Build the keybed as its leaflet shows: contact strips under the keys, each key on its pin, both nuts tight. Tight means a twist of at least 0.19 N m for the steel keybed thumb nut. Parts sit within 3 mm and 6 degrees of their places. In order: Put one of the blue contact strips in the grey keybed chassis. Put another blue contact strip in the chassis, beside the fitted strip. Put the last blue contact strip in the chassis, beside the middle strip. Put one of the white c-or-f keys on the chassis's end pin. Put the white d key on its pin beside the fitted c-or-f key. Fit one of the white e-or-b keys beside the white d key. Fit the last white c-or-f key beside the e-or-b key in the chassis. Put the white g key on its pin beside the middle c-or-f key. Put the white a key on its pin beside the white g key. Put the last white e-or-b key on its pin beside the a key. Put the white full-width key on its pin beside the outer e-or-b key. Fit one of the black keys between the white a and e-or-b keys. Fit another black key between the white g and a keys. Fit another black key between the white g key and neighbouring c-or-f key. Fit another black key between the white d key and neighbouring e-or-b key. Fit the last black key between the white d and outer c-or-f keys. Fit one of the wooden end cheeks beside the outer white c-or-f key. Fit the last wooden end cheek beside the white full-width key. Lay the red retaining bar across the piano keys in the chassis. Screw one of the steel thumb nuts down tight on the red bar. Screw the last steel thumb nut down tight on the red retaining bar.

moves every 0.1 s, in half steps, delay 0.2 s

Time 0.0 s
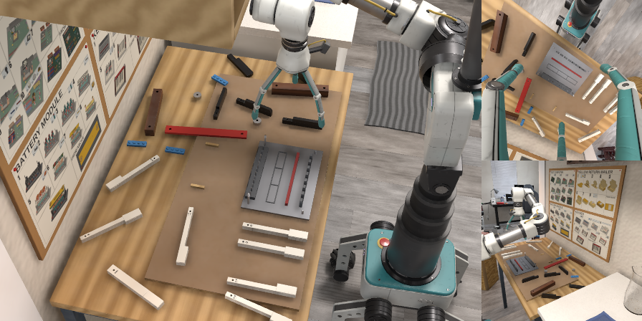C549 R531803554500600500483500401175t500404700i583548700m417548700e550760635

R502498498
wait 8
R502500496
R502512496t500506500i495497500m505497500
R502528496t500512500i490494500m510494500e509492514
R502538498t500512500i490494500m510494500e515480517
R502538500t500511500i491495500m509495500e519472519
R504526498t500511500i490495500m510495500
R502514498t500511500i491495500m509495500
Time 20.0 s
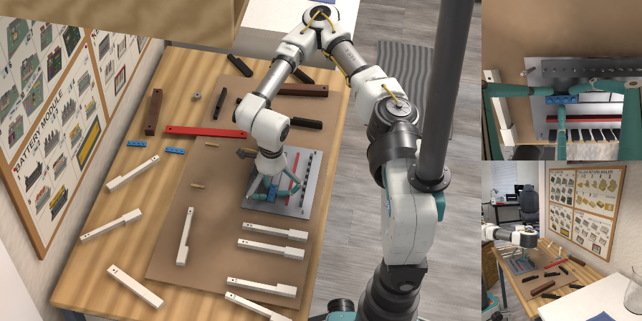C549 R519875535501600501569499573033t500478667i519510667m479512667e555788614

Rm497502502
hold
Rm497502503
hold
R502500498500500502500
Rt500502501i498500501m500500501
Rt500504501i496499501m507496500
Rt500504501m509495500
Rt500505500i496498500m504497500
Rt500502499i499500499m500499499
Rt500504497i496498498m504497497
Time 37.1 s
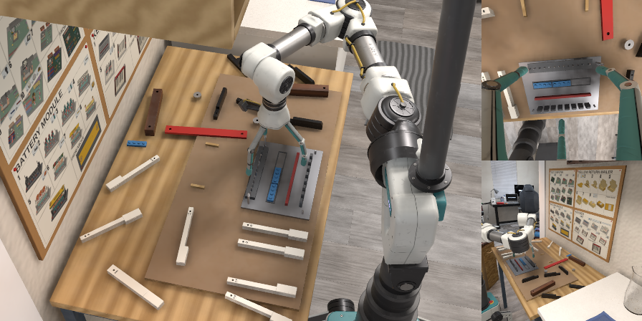C549 R518848552500600501579499562153t500418700i572541700m428541700e573785619

R413498528502576502500t500512500i490494500m510494500e464486494
R413496528502576502500t500512500i490494500m510494500
R413496528500576502500t500512500i490494500m510494500
R411496530500576502500t500512500i490494500m510494500
R413498530500576502500t500512500i490494500m511494500
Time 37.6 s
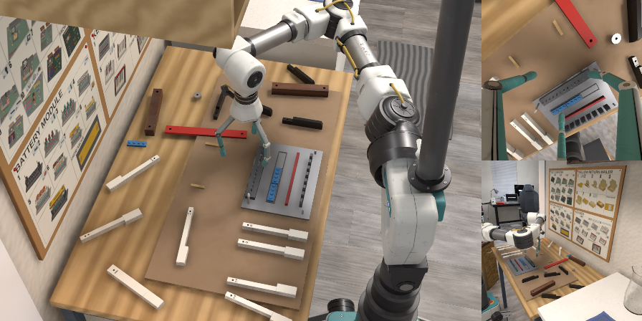C549 R499848558501600501599499511114t500438699i556532700m444532700e564783617

R413498528502576502500t500512500i490494500m511494500
R413498528502576502500t500512500i490494500m511494500
R413498528502576502500t500512500i490494500m511494500e455488482
R413496530500576504500t500512500i490494500m511494500
R413496530500576504500t500512500i489494500m511494500
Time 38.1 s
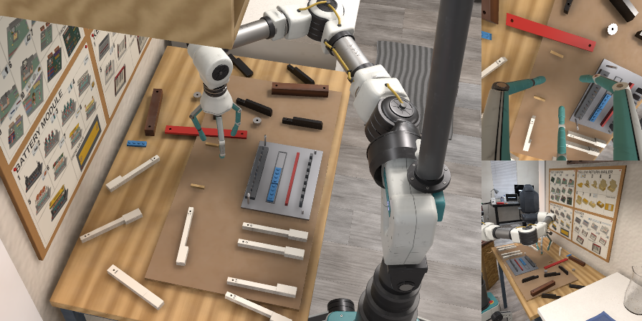C549 R480848565501600501590499456075t500458700i539523700m462522700e553781613

R411496528502576502500t500512500i489494500m511494500
R411498528502576502500t500505500i489494500m510494500
R411498528502576502500t500505500i495497500m505497500
R413498528500578502500t500503500i495497500m503498500
R415496530500576502500t500504499i496498499m504498499
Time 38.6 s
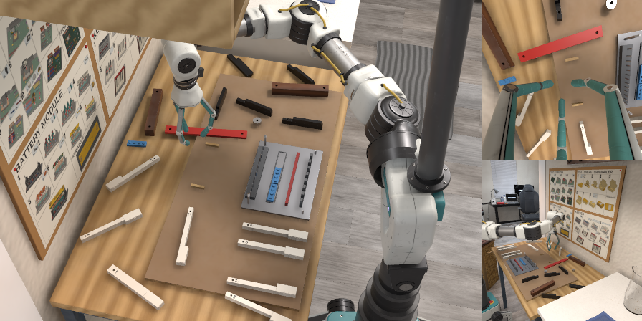C549 R458848572501600500546500411040t500474700i524514700m478513700e541779607

R413496528500576502500t500507498i491495497m509495497
R411496530502572502500t500500501i499500500m501500500e438494451
R407498530502556502500t500498501i502501501m497502501e431494441
R405500531502538502500
R411510528
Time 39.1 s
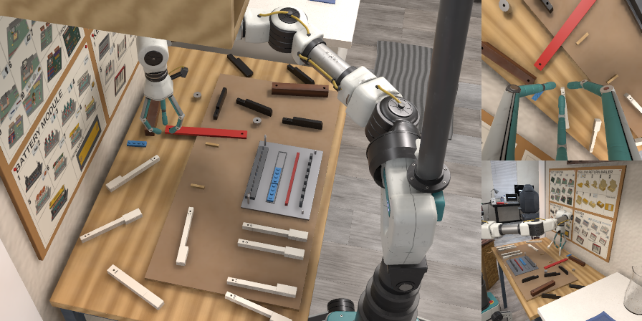C549 R441848579501600500500500400033t500477700i519511699m481511699e528778597

R423526524502508502500
R449544516
R472558509
R490562504
R500556500
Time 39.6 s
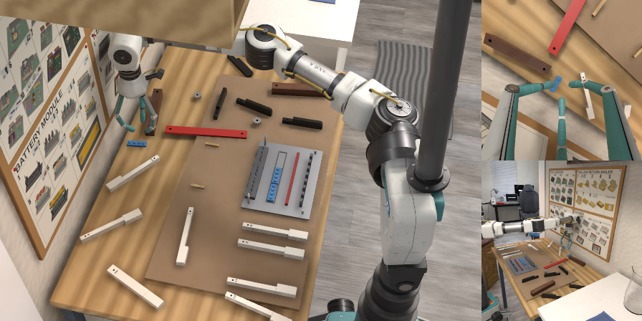C549 R425855583501600500491500400035t500476700i520512699m479512699e515782584

R502536498
hold
R504502498
hold
hold
